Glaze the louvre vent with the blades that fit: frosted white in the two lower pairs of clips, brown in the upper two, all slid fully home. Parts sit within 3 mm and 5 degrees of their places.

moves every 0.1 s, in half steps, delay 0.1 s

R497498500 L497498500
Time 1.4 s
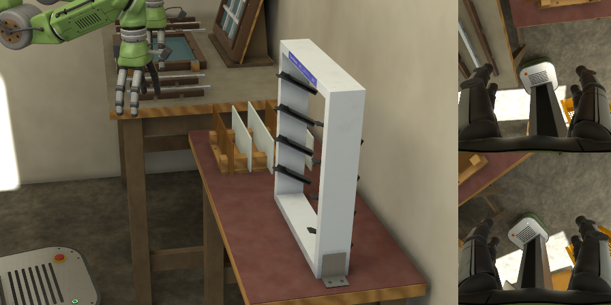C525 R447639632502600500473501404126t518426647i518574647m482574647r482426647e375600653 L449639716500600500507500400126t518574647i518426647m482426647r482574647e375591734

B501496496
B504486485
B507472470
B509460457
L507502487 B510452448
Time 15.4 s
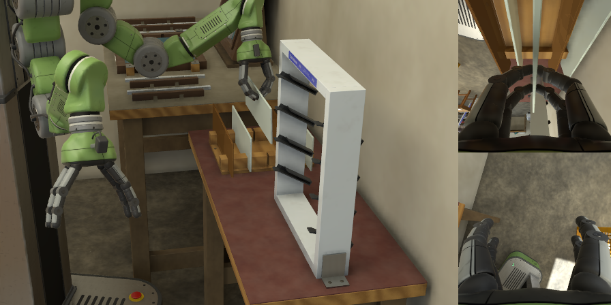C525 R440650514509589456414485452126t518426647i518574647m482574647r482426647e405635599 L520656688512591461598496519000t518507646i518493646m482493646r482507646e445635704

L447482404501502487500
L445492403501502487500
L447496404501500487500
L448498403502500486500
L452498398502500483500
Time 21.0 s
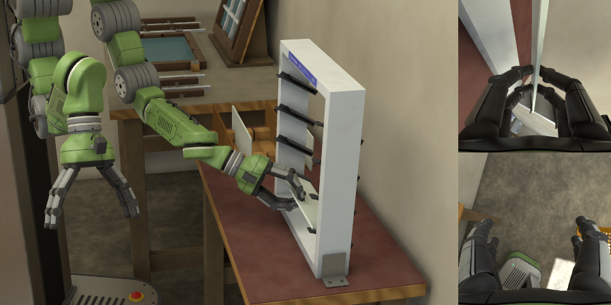C525 R440650514509589456414485452126t518426647i518574647m482574647r482426647e405635599 L540681586588540476543410510000t518507646i518493646m482493646r482507646e442639663

L499498501500500500500t500489495i500517492m500517492r500484493
L497496500t500501500i500501500m500501500r500499500
Li500499500m500499500r500501500
Lt500501500i500499500m500499500r500501500
L497498503t500502499i500499499m500499499r500501499
L494496503i500498499m500498499r500502499
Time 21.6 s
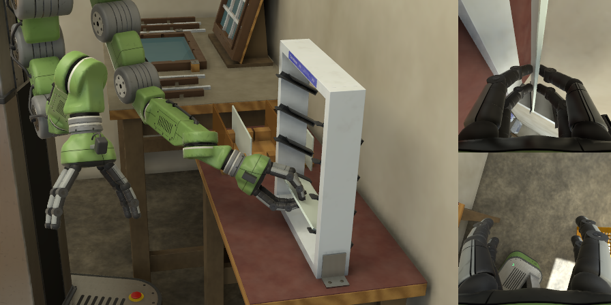C525 R440650514509589456414485452126t518426647i518574647m482574647r482426647e405635599 L540680586588540476544411510003t518509646i518490647m482490647r482509647e442639663

L486490501t500505500i500495500m500495500r500505500
L473484497i500495500m500495500
L456474495t500504501m500495500r500504501
L445468492i500499500m500498500
L443466491
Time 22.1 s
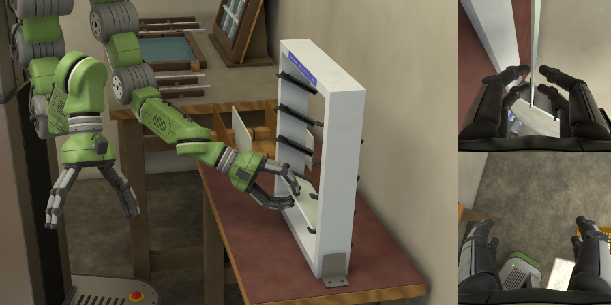C525 R440650514509589456414485452126t518426647i518574647m482574647r482426647e405635599 L535677585588540476544411510014t518514646i518484646m482484646r482514646e439641665

L450472492m500501500r500501500
L470482497
hold
hold
hold
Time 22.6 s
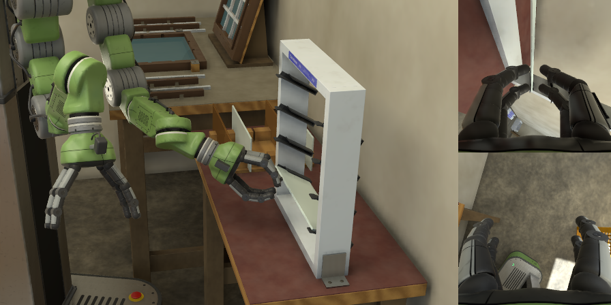C525 R440650514509589456414485452126t518426647i518574647m482574647r482426647e405635599 L525672583588540476543411510014t518515646i518484646m482484646r482515647e434643667

hold
hold
L497498500
hold
L497500500
hold
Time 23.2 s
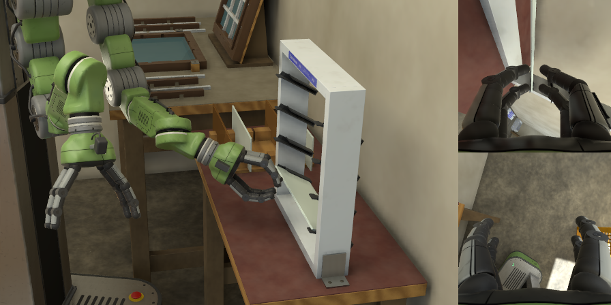C525 R440650514509589456414485452126t518426647i518574647m482574647r482426647e405635599 L525672583588540476543411510014t518515646i518484646m482484646r482515647e434643667

hold
L478490521497500509500
L458484543496500519500
L446480564495502526500
L445478577494502530500
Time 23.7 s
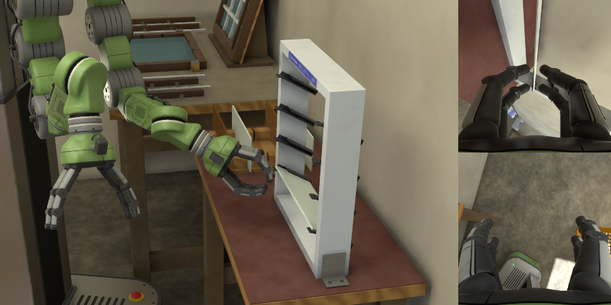C525 R440650514509589456414485452126t518426647i518574647m482574647r482426647e405635599 L520670588585547475551415512014t518515646i518484646m482484646r482515647e431645671

L451478591493500531500
L461478598493500534500
L476482603493500534500
L488484607493500534500
L506488609494500530500
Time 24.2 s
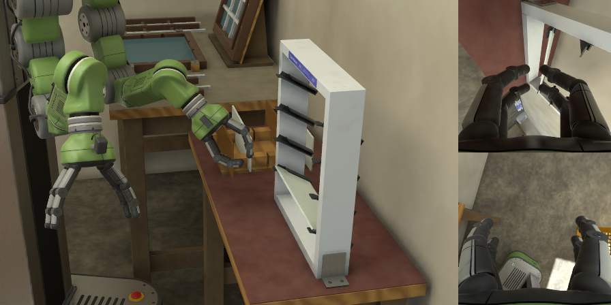C525 R440650514509589456414485452126t518426647i518574647m482574647r482426647e405635599 L510666610569566471571432516014t518515646i518484646m482484646r482515647e424649688

L517490608495500528500
L531494608495500528500
L541496603495500526500
L550498599497500521500
L553498596497500521500
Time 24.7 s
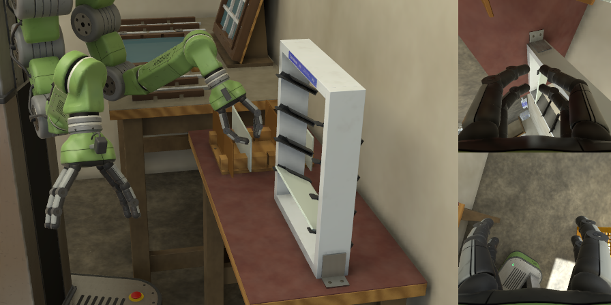C525 R440650514509589456414485452126t518426647i518574647m482574647r482426647e405635599 L516665639549580466587455518014t518515646i518484646m482484646r482515647e425649695

L555498597497500521500
L553500596496500519500
L553500596496500519500
L554500594498500520500
L554500594498500520500
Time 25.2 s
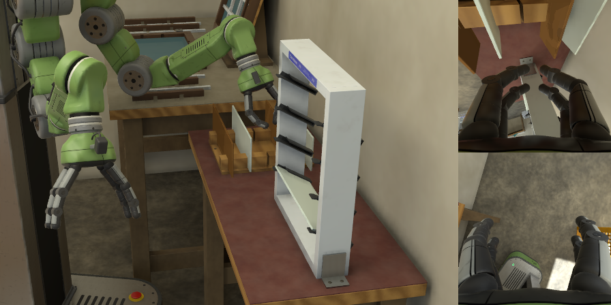C525 R440650514509589456414485452126t518426647i518574647m482574647r482426647e405635599 L530665664533586462594472519014t518515646i518484646m482484646r482515647e438646697

L554500594498500520500
L555500597497500521500
L554500594495500520500
L550502590496500519500
L547504585498500517500
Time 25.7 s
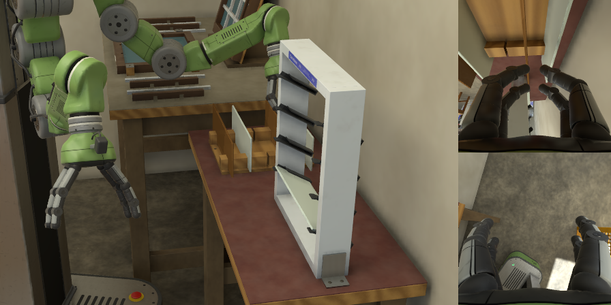C525 R440650514509589456414485452126t518426647i518574647m482574647r482426647e405635599 L544666688516589458598491519014t518515646i518484646m482484646r482515647e459636705

L536510567499500513500
L524516544500500508500
L509512522
L502502507
hold
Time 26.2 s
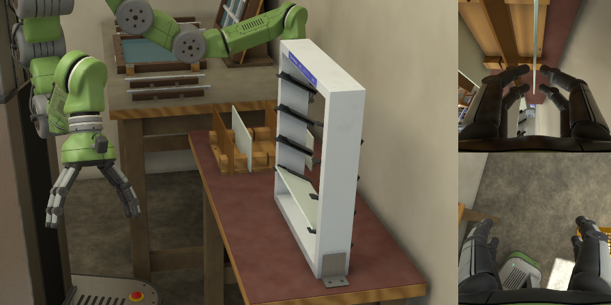C525 R440650514509589456414485452126t518426647i518574647m482574647r482426647e405635599 L551669701508590457598500518014t518515646i518484646m482484646r482515647e472627712

L499498499
L499502499
L500516500500498500500
L500532500
L500540500
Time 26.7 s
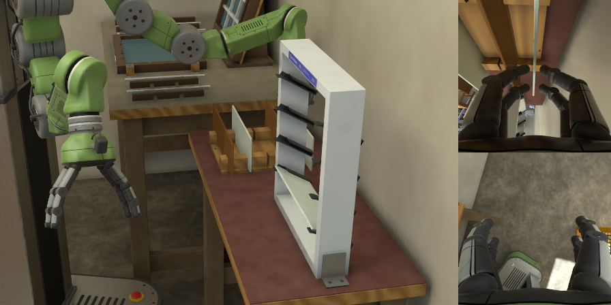C525 R440650514509589456414485452126t518426647i518574647m482574647r482426647e405635599 L551671700508590457598500519014t518515646i518484646m482484646r482515647e471627712

L500540500500500500500t500498500i500502500m500502500r500497500
L497538500t500496500i500504500m500504500r500495500
L497532500t500496500i500504500m500504500
L497518500t500496500i500504500m500504500r500495500
Lt500496500i500505500m500504500r500495500
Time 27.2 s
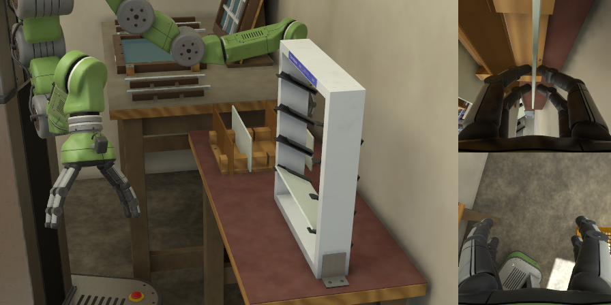C525 R440650514509589456414485452126t518426647i518574647m482574647r482426647e405635599 L551681700508590457598501519007t518511646i518488646m482488646r482511647e471629712

Lt500496500m500504500r500495500
Lt500496500i500505500m500505500r500495500
Lt500497498i500506497m500506497r500493497
Lt500488494i500519491m500518491r500481490
Lt500480488i500529482m500529482r500470481
Lt500478487i500532479m500531480r500468478
